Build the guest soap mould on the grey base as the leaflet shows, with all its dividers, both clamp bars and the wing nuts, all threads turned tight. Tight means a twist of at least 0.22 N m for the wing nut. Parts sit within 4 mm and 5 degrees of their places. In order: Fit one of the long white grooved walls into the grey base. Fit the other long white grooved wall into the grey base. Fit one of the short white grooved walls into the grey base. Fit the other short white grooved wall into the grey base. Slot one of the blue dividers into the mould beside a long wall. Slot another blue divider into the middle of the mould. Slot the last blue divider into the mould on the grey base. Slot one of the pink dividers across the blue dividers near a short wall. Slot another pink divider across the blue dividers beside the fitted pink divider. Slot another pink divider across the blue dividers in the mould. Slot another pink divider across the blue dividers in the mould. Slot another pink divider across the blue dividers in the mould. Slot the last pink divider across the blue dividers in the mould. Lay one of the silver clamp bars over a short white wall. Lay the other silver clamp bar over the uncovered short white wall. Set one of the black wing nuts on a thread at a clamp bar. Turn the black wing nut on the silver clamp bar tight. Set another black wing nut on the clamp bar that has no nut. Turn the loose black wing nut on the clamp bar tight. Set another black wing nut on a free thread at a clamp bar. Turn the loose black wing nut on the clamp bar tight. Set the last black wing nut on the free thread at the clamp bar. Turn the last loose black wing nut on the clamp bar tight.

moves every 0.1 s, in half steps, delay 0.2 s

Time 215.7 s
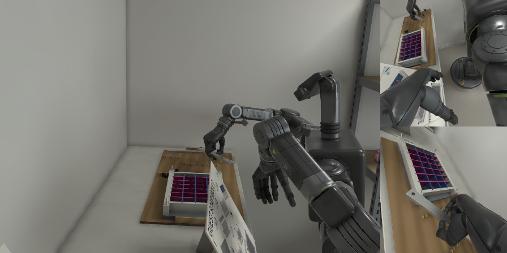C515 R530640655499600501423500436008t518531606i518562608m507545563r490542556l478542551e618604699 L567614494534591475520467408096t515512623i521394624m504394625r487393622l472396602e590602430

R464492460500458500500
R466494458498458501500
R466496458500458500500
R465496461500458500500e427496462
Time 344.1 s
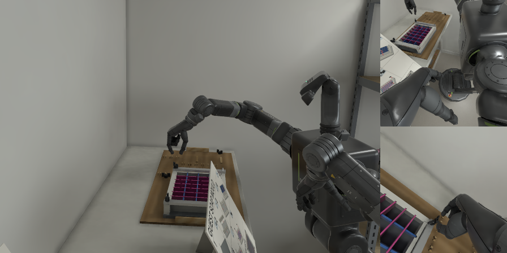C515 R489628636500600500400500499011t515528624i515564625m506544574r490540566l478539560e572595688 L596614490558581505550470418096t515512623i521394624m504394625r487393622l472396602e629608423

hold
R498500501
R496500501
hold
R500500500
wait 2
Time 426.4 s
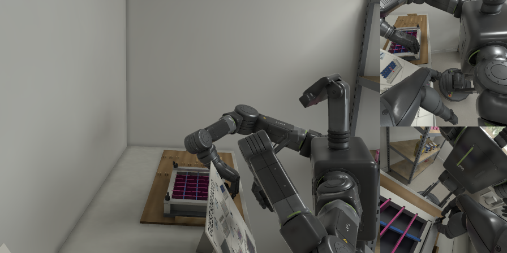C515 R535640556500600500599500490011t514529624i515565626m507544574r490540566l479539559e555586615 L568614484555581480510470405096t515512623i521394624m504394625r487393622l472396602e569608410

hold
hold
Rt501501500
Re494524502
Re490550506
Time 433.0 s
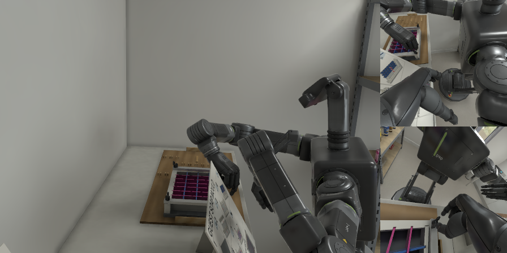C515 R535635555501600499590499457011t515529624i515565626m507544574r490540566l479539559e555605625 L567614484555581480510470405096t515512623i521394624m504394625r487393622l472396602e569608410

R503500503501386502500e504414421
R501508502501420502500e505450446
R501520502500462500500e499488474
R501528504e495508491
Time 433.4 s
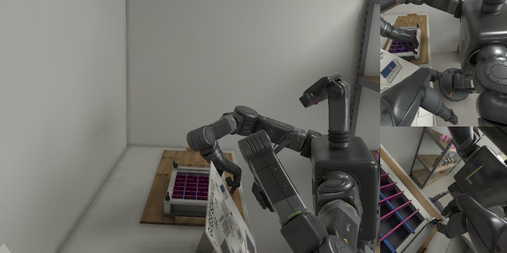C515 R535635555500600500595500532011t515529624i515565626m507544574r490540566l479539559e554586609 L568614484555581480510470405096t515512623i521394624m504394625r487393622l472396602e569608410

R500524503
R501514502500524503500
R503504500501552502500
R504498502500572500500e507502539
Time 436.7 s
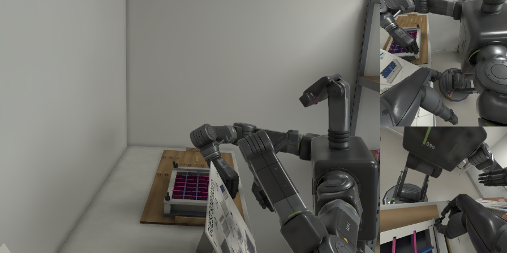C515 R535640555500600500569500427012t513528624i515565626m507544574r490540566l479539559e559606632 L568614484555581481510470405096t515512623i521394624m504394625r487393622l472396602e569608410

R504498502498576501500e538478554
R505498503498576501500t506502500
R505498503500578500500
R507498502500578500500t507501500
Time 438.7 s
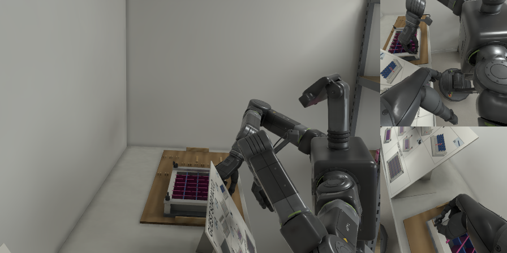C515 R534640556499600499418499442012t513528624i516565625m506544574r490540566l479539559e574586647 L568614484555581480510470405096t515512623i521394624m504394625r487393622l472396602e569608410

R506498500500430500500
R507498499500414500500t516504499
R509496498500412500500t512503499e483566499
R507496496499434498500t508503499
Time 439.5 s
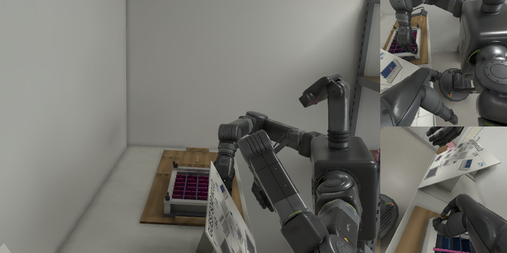C515 R534640556500600499473499404009t527529624i515561625m506544574r490540566l479539559e572599650 L568614484555581480510470405096t515512623i521394624m504394625r487393622l472396602e569608410

R503492500t498499500i500504500
R501468502t496492500i500510500
R503440500t494484500i500514500
R510414502t494487500i500511500
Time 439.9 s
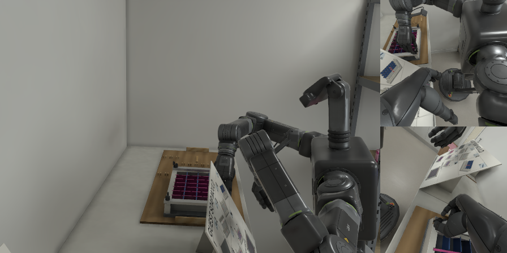C515 R535640555501600499474499403011t523529625i515565626m506544574r490540566l479539559e572599649 L568614484555581480510470405096t515512623i521394624m504394625r487393622l472396602e569608410

R521404500t495493500e508446494
R540414501e514452501
R551438501e517462504
R551470501
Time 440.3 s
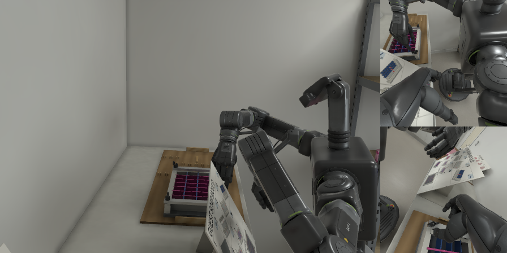C515 R536625555500600499474499403032t517515625i515579626m506544574r490540566l479539559e573592649 L568614484555581481510470405096t515512623i521394624m504394625r487393622l472396602e569608410

R538492502
R521502500
R507500502
hold
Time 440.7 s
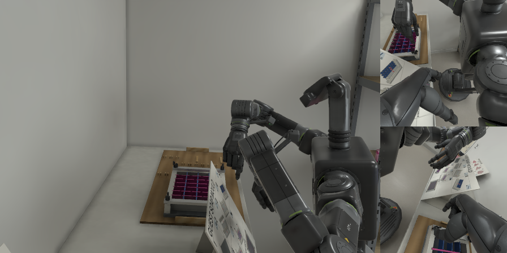C515 R545618555500600499474499403032t515514625i515579626m506544574r490540566l479539559e576587650 L568614484555581480510470405096t515512623i521394624m504394625r487393622l472396602e569608410

hold
hold
hold
hold
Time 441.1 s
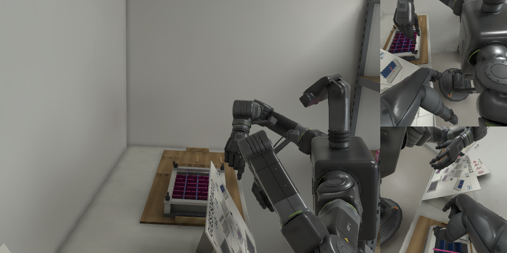C515 R546618555500600499474499403032t515514625i515579626m506544574r490540566l479539559e576587650 L568614484555581481510470405096t515512623i521394624m504394625r487393622l472396602e569608410

hold
hold
hold
hold
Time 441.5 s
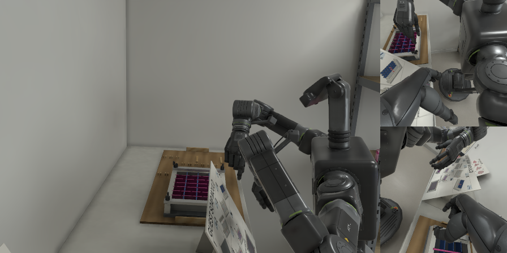C515 R546618555501600499474499403032t515514625i515579626m506544574r490540566l479539559e576587650 L568614484555581481510470405096t515512623i521394624m504394625r487393622l472396602e569608410

done
